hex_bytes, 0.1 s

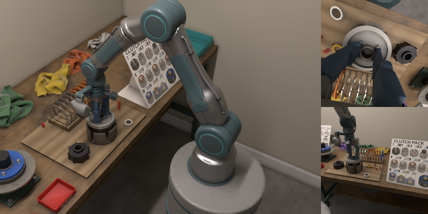R -206 988 1068, -1 100 -3, -50 -3 -87, 33. Base. Camera 1108, 3 65 76, 100 -5 0

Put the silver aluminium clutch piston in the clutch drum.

7FC7FE881800800800B77800800800
